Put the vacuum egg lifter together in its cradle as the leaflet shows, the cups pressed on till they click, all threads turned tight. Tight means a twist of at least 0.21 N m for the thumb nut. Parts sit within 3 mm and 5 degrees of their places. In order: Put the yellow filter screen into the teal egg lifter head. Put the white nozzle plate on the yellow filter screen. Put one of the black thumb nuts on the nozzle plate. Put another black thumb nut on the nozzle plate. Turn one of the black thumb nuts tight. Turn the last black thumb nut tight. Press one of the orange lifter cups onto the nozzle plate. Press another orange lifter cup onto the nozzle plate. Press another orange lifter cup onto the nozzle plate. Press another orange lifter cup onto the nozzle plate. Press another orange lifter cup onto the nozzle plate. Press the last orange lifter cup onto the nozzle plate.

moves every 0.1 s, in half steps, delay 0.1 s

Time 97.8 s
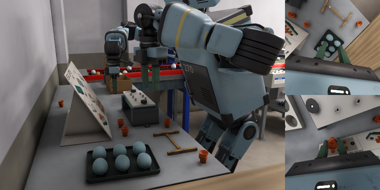C515 R466572534500600500518500402028e480499609 L505544429500600501562500421038e566513389

R553450425500464500500
R562456426500464500500
R570468430499464498500
R574482439499466498500
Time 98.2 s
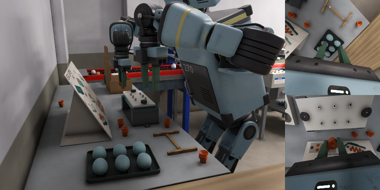C515 R478561518500600500544501410028e480493595 L505544430500600500562500421038e566513389

R574498449500468500500
R553518467500478500500
R526530485499488498500
R508526497
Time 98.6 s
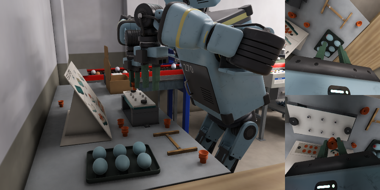C515 R491563509500600500561501421028e480492583 L505544429500600501562500421038e566513389

R500514500
hold
R500502500
hold
hold
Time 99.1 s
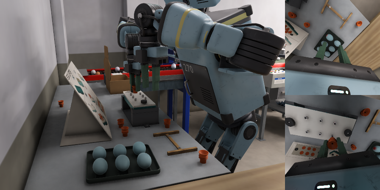C515 R492565509500600500562500421028e480494583 L505544430500600501562500421038e566513389

hold
R500512500
R500526500e500504493
R500530500e498508497
R499522498
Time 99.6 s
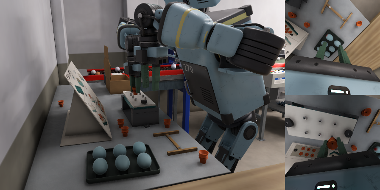C515 R492568509501600500562500421028e479495582 L505544430500600501562500421038e566513389

R500520500
R500518500
R500518500
R500516500
